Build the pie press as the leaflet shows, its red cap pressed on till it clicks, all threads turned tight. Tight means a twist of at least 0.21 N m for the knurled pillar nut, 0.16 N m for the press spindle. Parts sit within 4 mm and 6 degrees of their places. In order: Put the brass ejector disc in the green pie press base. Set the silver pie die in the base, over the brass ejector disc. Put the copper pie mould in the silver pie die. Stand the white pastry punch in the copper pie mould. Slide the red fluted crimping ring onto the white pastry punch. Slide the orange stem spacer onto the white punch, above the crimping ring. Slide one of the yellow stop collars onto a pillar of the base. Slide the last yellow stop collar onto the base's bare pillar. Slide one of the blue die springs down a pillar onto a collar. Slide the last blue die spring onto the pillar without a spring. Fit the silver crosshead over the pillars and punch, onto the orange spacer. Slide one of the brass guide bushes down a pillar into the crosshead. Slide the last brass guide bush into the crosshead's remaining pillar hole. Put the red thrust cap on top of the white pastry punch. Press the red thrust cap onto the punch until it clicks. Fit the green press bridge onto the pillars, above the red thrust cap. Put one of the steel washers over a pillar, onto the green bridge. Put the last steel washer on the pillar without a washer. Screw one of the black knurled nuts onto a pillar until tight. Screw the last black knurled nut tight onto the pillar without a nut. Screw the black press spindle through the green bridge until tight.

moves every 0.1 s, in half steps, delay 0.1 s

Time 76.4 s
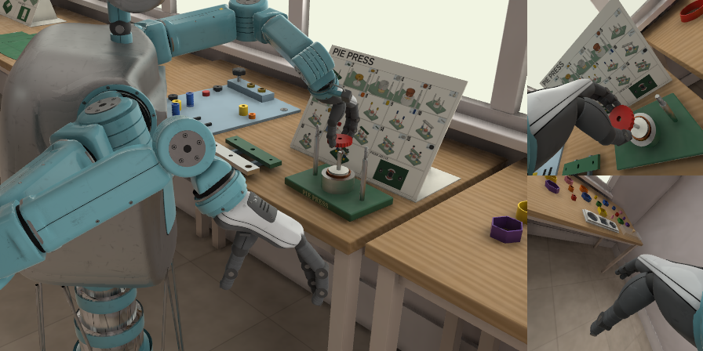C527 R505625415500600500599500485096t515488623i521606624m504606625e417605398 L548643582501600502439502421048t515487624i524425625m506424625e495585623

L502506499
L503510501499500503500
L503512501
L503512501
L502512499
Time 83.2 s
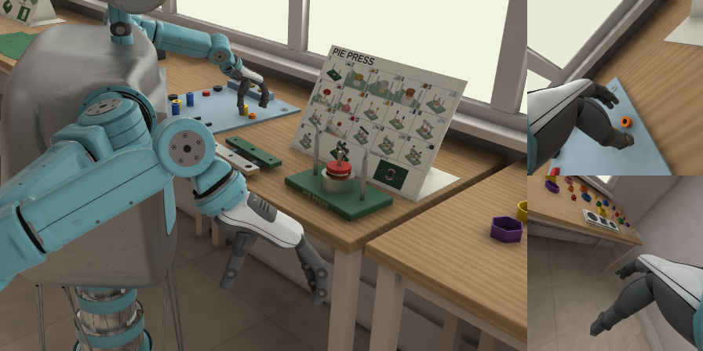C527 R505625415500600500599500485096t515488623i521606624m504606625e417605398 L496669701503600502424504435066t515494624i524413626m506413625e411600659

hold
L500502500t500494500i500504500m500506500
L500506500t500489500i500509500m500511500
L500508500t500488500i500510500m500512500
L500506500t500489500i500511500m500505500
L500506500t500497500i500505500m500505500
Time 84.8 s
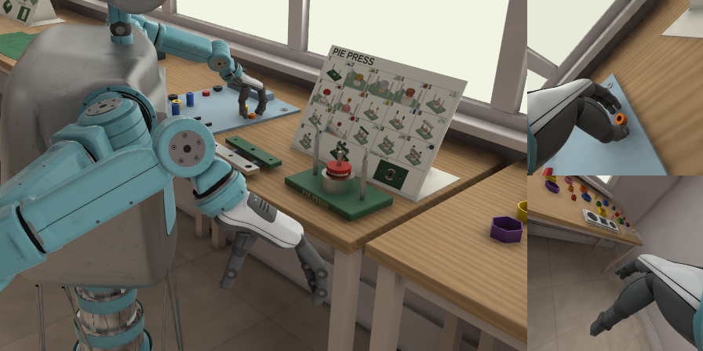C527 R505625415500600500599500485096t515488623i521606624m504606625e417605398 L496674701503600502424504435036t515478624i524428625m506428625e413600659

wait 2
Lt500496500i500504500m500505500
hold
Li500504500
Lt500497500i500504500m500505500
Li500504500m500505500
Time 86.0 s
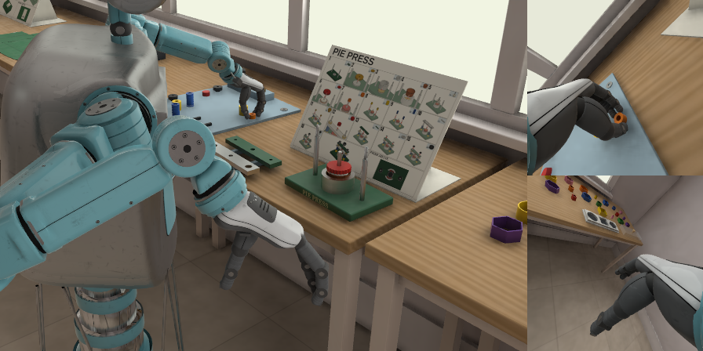C527 R505625415500600500599500485096t515488623i521606624m504606625e417605398 L496674701503600502424504435018t515472624i524438625m506440625e413600659

Lt500502500i500504500m500499500
Li500505500
Lt500496500i500501500m500503499
Lt501489498i500501499m500506498
hold
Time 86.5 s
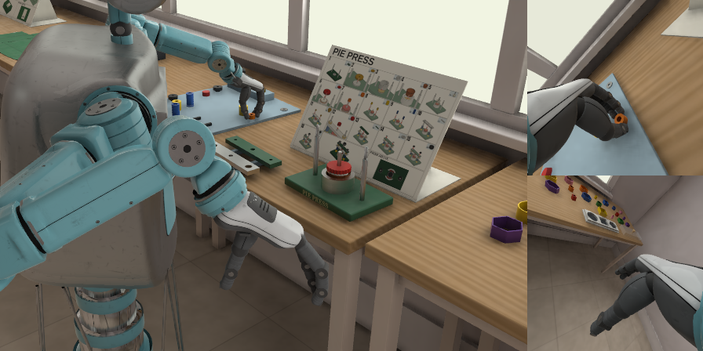C527 R505625415500600500599500485096t515488623i521606624m504606625e417605398 L496674701503600502424504435018t515474624i524442626m506440625e413600659

Lt501492498m500504499
L500490500t500492498i499503499m500504498
L502470499t500491498i499504499m500505498
L506446489
L514426471
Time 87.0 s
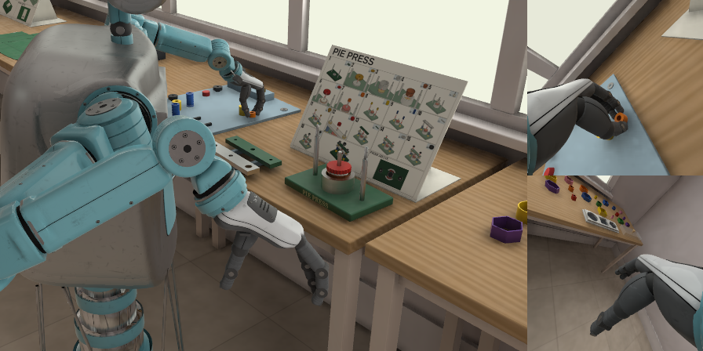C527 R505625415500600500599500485096t515488623i521606624m504606625e417605398 L496672701503600502424504435015t516471624i524440625m507441626e412600659

L524422447m499506498
L533432426t500490497i499505498
L540446413498502501500t500488497m499507497
L543460405t501487496i499506498
L545470402
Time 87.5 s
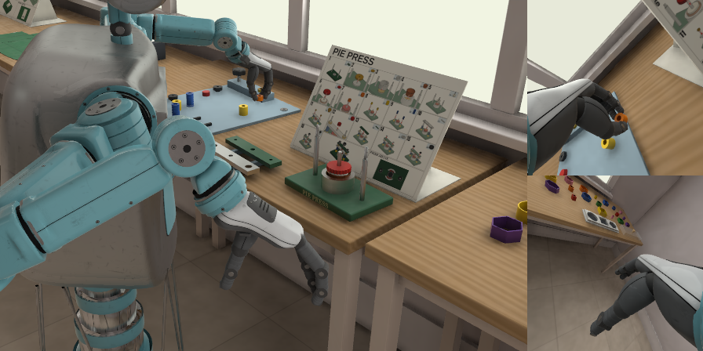C527 R505625415500600500599500485096t515488623i521606624m504606625e417605398 L503654686503600502424504436014t516471624i524441625m506442626e410599659

L546476400500502500500
L548478399t500488497
L548478399
L545480398
L545480398500502500500e579480505
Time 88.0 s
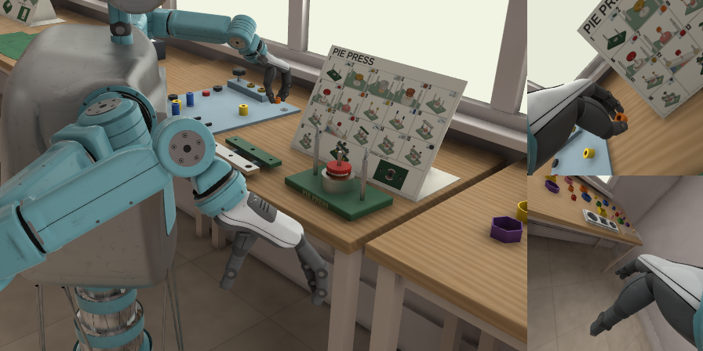C527 R505625415500600500599500485096t515488623i521606624m504606625e417605398 L514647659503600502423504436014t516470624i524441625m506442625e423596661

L546480400498504501500e588474499
L546478400e595470490
L546478400e597466484
L546478400500502500500
L546478400
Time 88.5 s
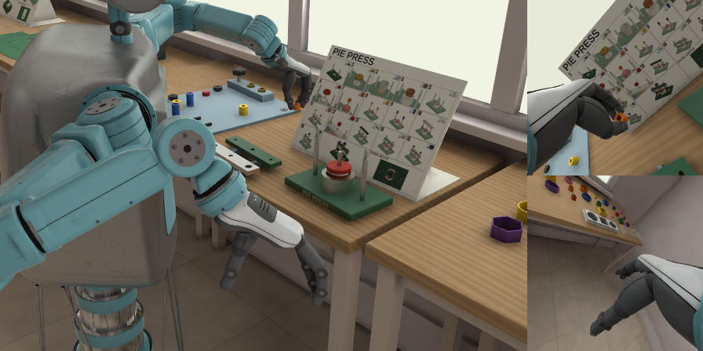C527 R505625415500600500599500485096t515488623i521606624m504606625e417605398 L526642632503600502422503438014t516470624i524441625m506442625e446590659

L546478400
L547480397500502500500
L547480397e596474439
L545484398e591474431
L546492400498502501500e583482428
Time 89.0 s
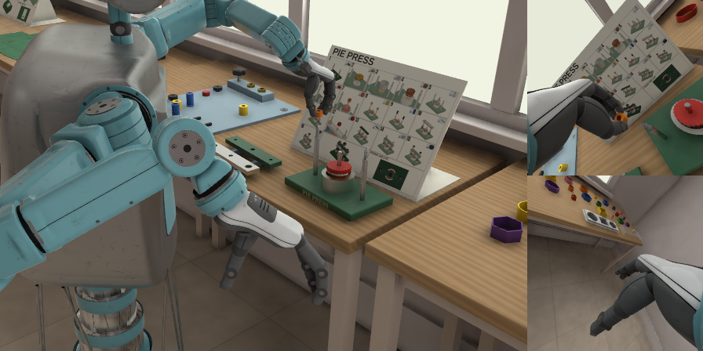C527 R505625415500600500599500485096t515488623i521606624m504606625e417605398 L538636605503600502421504439014t516470624i524441625m506442625e472583647

L542506407e573496430
L536526423t499488496e561510437
L524536447e540512456
L512540471499502498500e523518476
L504530490
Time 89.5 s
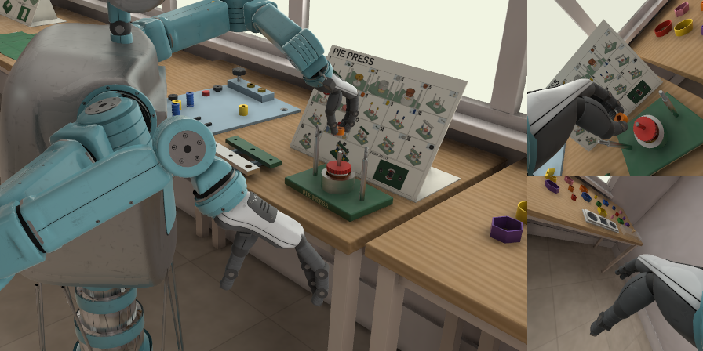C527 R505625415500600500599500485096t515488623i521606624m504606625e417605398 L548639583502600502421503439014t515470624i524441625m506442625e489582630

hold
L500504500500500500500
hold
hold
L501502502
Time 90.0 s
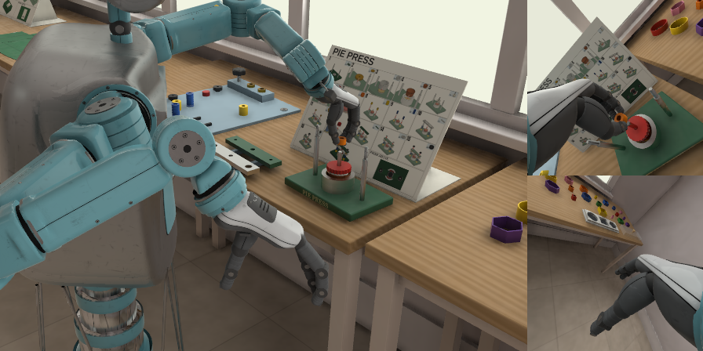C527 R505625415500600500599500485096t515488623i521606624m504606625e417605398 L548643582503600502420503440014t515470624i524441625m506442625e491584629

L500506500502500499500
L498510501504500500500
L497512499
L500512500
L500512500
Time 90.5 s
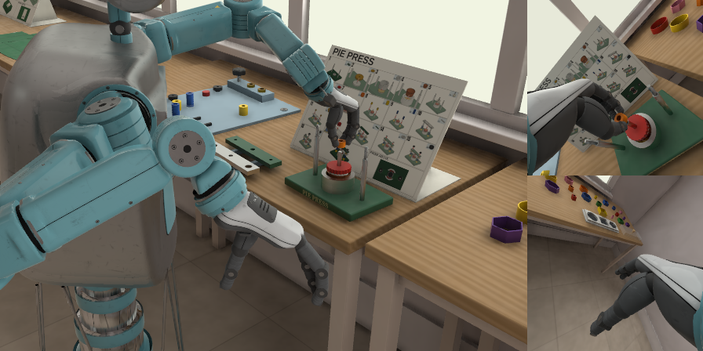C527 R505625415500600500599500485096t515488623i521606624m504606625e417605398 L548646582503600503420504440014t515470624i524441625m506442625e491585628

L500512500
L500512500502500499500
L500512500
L500512500
L500512500
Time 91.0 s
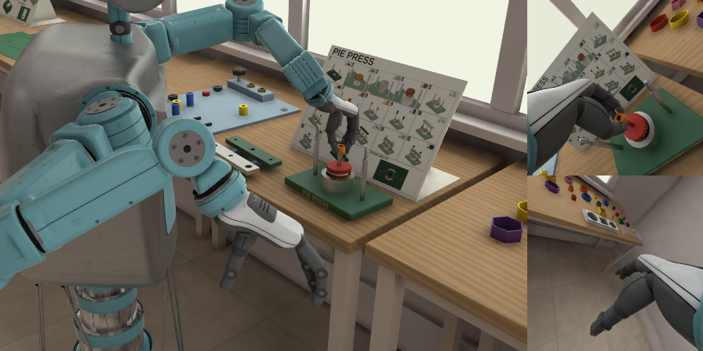C527 R505625415500600500599500485096t515488623i521606624m504606625e417605398 L548649582503600504420505440014t515470624i524441625m506442625e492587628

hold
hold
hold
L499516498498500501500
L499530498
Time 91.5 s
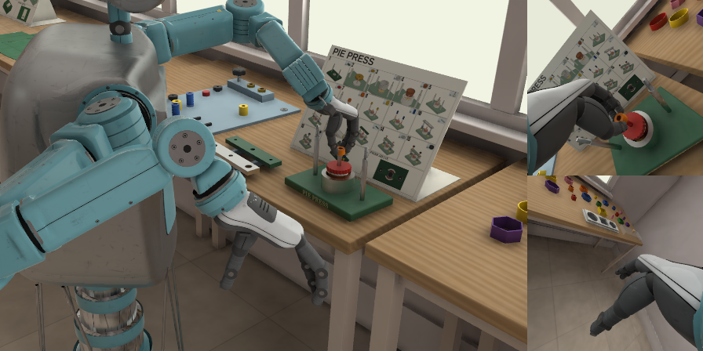C527 R505625415500600500599500485096t515488623i521606624m504606625e417605398 L548651582503600504420504440014t515470624i524441625m506442625e492588628

L500536500
L500532500
L498520501
hold
L500500500
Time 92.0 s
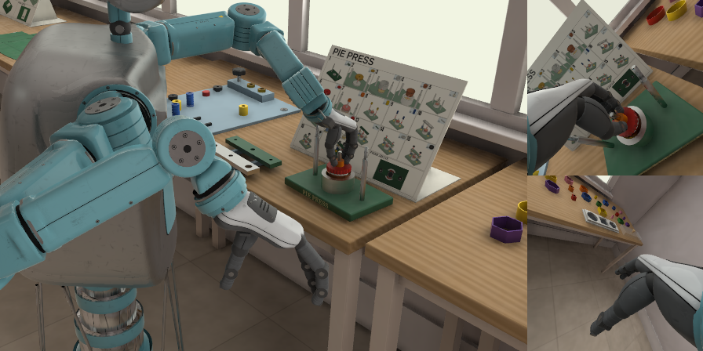C527 R505625415500600500599500485096t515488623i521606624m504606625e417605398 L548657582502600504420504440014t515470624i524441625m506442625e492592628

hold
Lt499491498i499504499m500505498
Lt500497499i500501499m500502499
Lt500501500i500499500m500499500
Lt500501500m500499500
Lt500501500i500498500m500498500
Lt500502500i500497500m500498500
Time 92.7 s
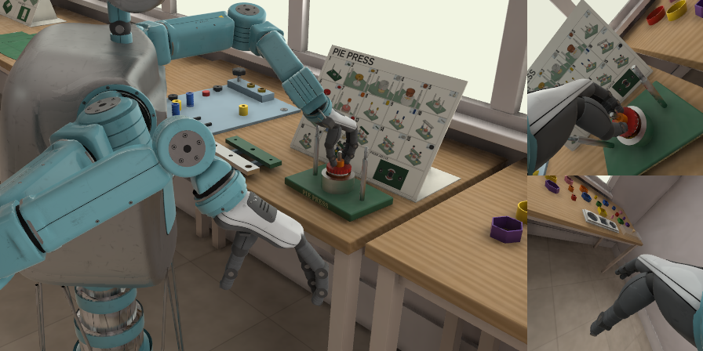C527 R505625415500600500599500485096t515488623i521606624m504606625e417605398 L548657582502600504420504440017t515472624i524440625m506441626e492592628

Lt500506500i500493500m500492500
Lt500511500i500487500m500485499
Lt500509500i500488500
Lt500504500m500491500
hold
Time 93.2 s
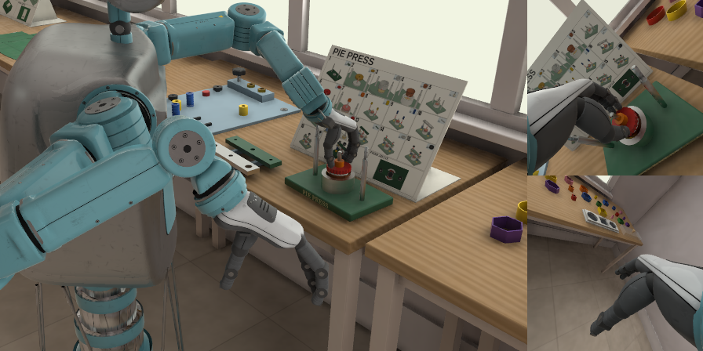C527 R505625415500600500599500485096t515488623i521606624m504606625e417605398 L548657582502600504420504440038t515481624i524428625m506428625e492592628

hold
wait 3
L500496500
L500492500
L500476500e498478501
L501458502
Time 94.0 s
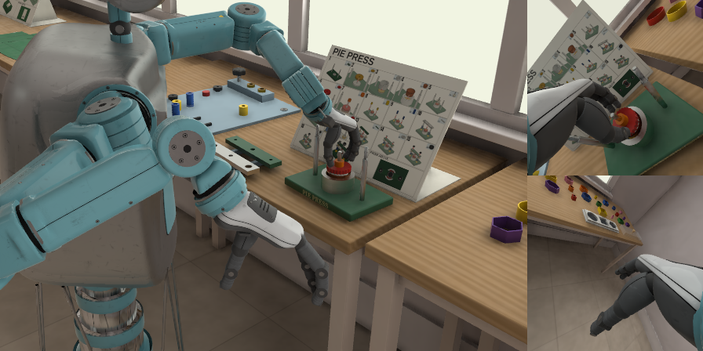C527 R505625415500600500599500485096t515488623i521606624m504606625e417605398 L548656582503600504420504440042t515481624i524425625m506425625e492591628

L501436508
L500422522
L497428546497498499500
L492446570495498498500
L483468591494500496500e430494572
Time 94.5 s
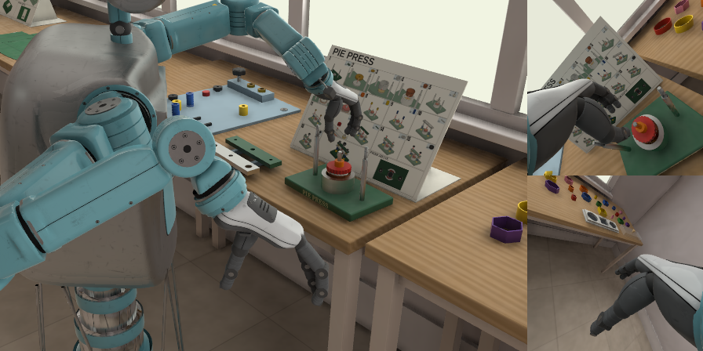C527 R505625415500600500599500485096t515488623i521606624m504606625e417605398 L548639589503600502421504439042t515481624i524425625m506425625e485582636

L473484604493500494500e413502578
L463500606493498494500e405514575
L460508605491498495500e397522570
L458512603491500495500e394526558
L453512603491500493500
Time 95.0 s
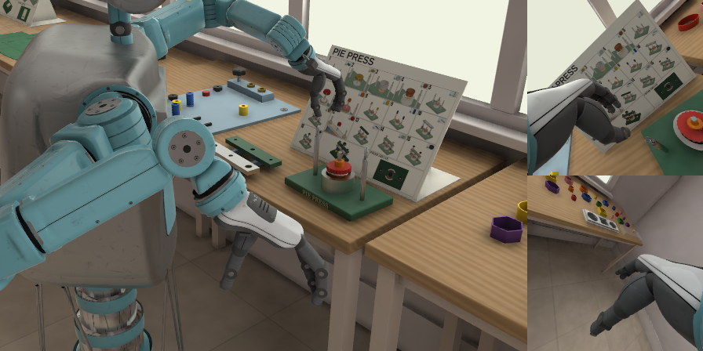C527 R505625415500600500599500485096t515488623i521606624m504606625e417605398 L540637615508600495421503439042t515481624i524425625m506425625e460586654

L451514602493498492500
L450514600491498493500
L450514600491498493500
L445514600491498493500
L445514598491498493500
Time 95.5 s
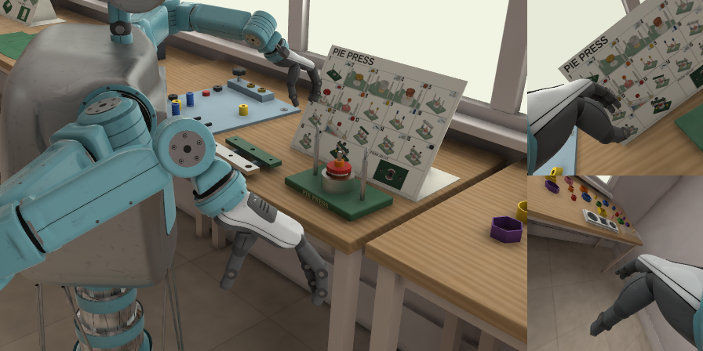C527 R505625415500600500599500485096t515488623i521606624m504606625e417605398 L529640639514598488422504438042t515481624i524425625m506425625e436593661

L445512598493500492500
L445512598493500492500e417522486
L443512599491498493500e429522484
L442514597491498493500e439520482
L442514597493498494500e453516485
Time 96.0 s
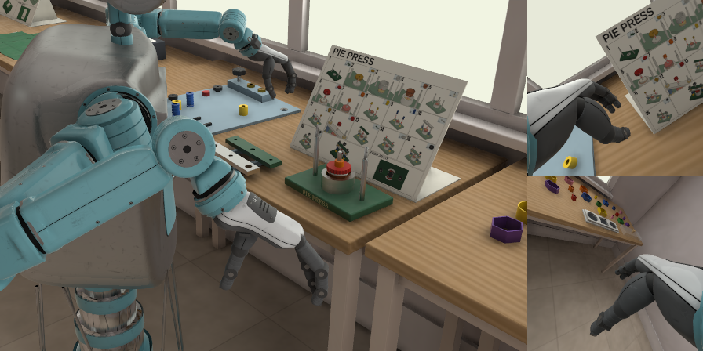C527 R505625415500600500599500485096t515488623i521606624m504606625e417605398 L514644665521596480423503437042t515481624i524425625m506425625e412599659

L442514597493498494500e462512487
L441514595493500494500e474514489
L441516595493500494500
L441522593493500494500
L444534590493500494500
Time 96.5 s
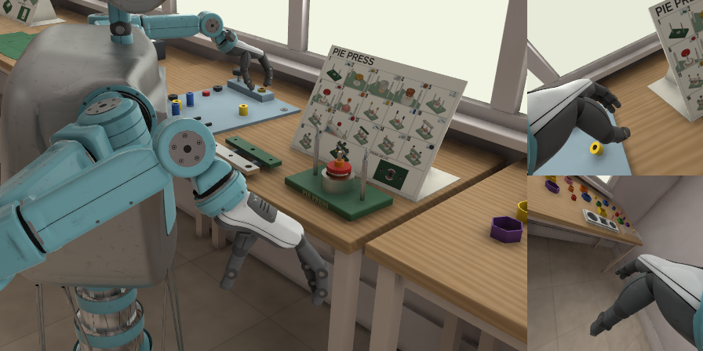C527 R505625415500600500599500485096t515488623i521606624m504606625e417605398 L498648693527592473424503436042t515481624i524425625m506425625e403603656

L447546582494500496500
L458558567497498497500
L470566549498498496500
L482560529
L492544512e514514503
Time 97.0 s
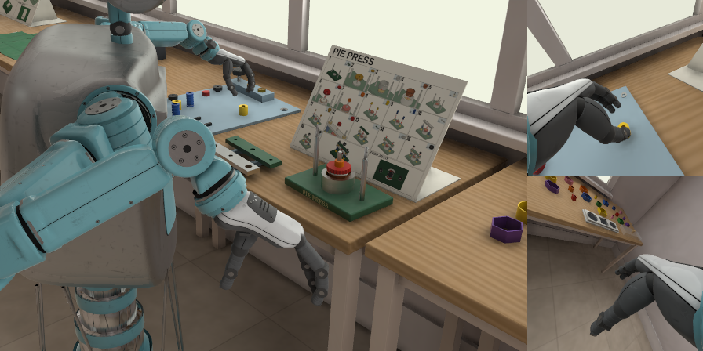C527 R505625415500600500599500485096t515488623i521606624m504606625e417605398 L487662710531590468424503435042t515481624i524425625m506425625e408606657

L497524503e507512501
hold
hold
hold
L507514495
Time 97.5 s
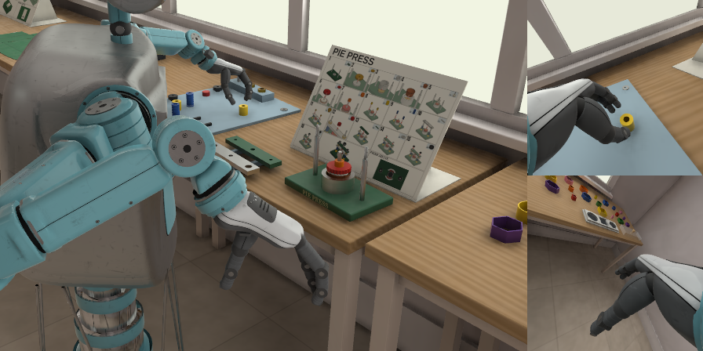C527 R505625415500600500599500485096t515488623i521606624m504606625e417605398 L486666711531590469424503435042t515481624i524425625m506425625e409607657

L510526492500502500500
L511530491
L510526492
L507516495
hold
